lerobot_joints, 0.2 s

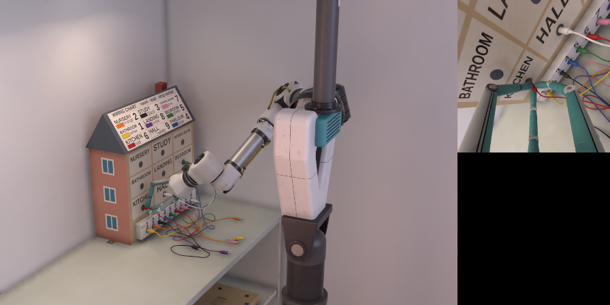R joints 74 58 -121 111 -3 -51 -72, 641 -266 112, 77 -2 -64, -64 1 -77, 6, tips 0 -9 196, 8 4 199, -9 4 199. Torso joints 523. Base. Camera -473 1439 1011, 41 -85 -33, -90 -43 -1
{"j1.pos": 74.1, "j2.pos": 58.3, "j3.pos": -120.6, "j4.pos": 111.2, "j5.pos": -3.1, "j6.pos": -51.3, "j7.pos": -72.0, "grip.pos": 4, "thumb_x.pos": 0.0, "thumb_y.pos": -9.5, "thumb_z.pos": 196.5, "index_x.pos": 8.5, "index_y.pos": 4.2, "index_z.pos": 199.1, "middle_x.pos": -8.6, "middle_y.pos": 4.0, "middle_z.pos": 198.8, "t1.pos": 522.7, "forward.pos": 0.0, "left.pos": 0.0, "turn_left.pos": 0.0}

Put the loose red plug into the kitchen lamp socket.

{"j1.pos": 74.1, "j2.pos": 57.9, "j3.pos": -120.4, "j4.pos": 110.5, "j5.pos": -2.8, "j6.pos": -51.0, "j7.pos": -72.0, "grip.pos": 3, "thumb_x.pos": 0.0, "thumb_y.pos": 0.3, "thumb_z.pos": 192.8, "index_x.pos": -12.2, "index_y.pos": -5.7, "index_z.pos": 190.0, "middle_x.pos": 12.4, "middle_y.pos": -7.4, "middle_z.pos": 188.9, "t1.pos": 522.7, "forward.pos": -0.2, "left.pos": 0.1, "turn_left.pos": 0.0}
